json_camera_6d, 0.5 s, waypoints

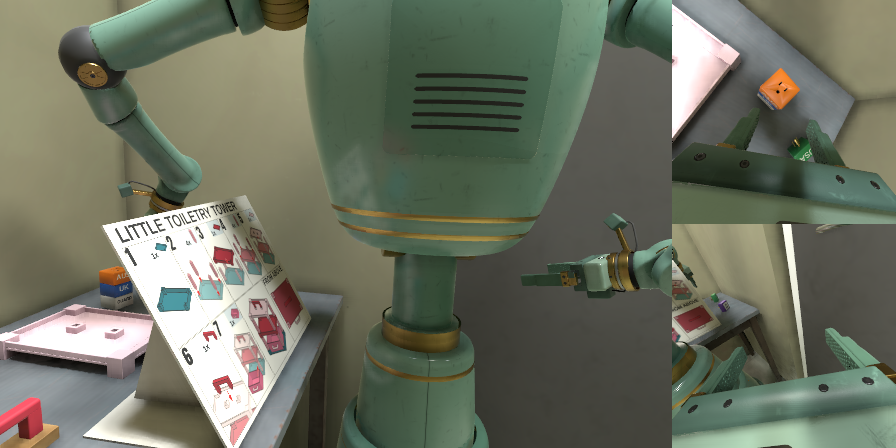R 403 98 786, -63 14 76, 76 -10 65, 110. L -443 68 914, -51 83 21, -17 -34 93, 66. Base. Camera 346, 4 -99 -16
{"right": {"position": [0.403, 0.098, 0.786], "rotation": [-0.168, -0.985, 0.039, 0.756, -0.103, 0.646], "gripper": 0.110}, "left": {"position": [-0.443, 0.068, 0.914], "rotation": [-0.844, -0.437, -0.312, -0.167, -0.339, 0.926], "gripper": 0.066}, "base": [0.000, 0.000, 0.000]}

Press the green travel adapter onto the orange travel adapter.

{"right": {"position": [0.403, 0.098, 0.786], "rotation": [-0.168, -0.985, 0.039, 0.756, -0.103, 0.646], "gripper": 0.110}, "left": {"position": [-0.424, 0.075, 0.960], "rotation": [-0.744, -0.016, -0.668, -0.636, -0.289, 0.715], "gripper": 0.066}, "base": [0.000, 0.000, 0.000]}
